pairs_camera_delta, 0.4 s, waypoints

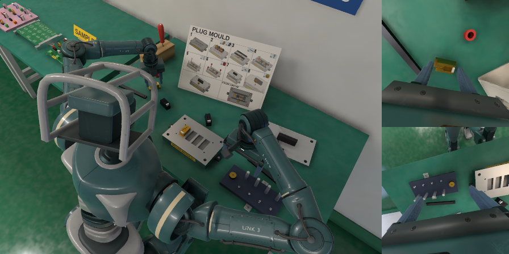R 163 117 875, -2 62 78, -77 -51 38, 110. L -181 -218 1311, 0 60 80, 95 -25 19, 58. Base. Camera 944, 2 -61 -79

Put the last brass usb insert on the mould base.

R: position x=+0 y=+0 z=+0 | L: position x=+0 y=+7 z=+9 rotation rx=+0.1 ry=+0.0 rz=+0.0
